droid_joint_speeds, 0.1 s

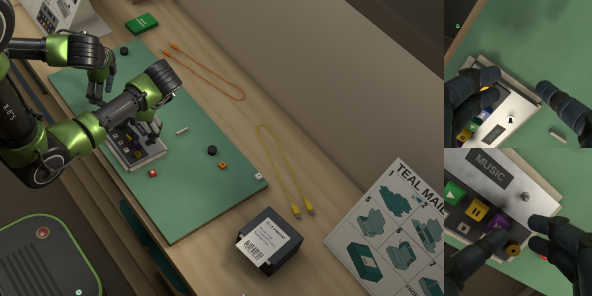R joints -11 1 89 29 -108 61, 429 -110 85, 7 -7 -99, 71 -70 10, 19, tips 0 -18 145, 12 18 147, -12 17 146. L joints -36 -7 97 -38 -78 -107, 414 66 93, 0 1 -100, 83 56 0, 33, tips 0 26 146, 12 -24 147, -12 -24 147. Torso joints 804. Base. Camera -6 -851 1215, 42 42 -80, 80 -60 10

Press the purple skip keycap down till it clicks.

[0.00, 0.00, 0.00, 0.00, 0.00, 0.00, 0.85, 0.000, 0.000, 0.000, 0.000, 0.000, 0.000, 0.000, 0.000, 0.000, 0.00, 0.00, 0.00, 0.00, 0.00, 0.00, 0.74, 0.000, 0.000, 0.000, 0.000, 0.000, 0.000, 0.000, 0.000, 0.000, 0.000, 0.000, 0.000, 0.00]
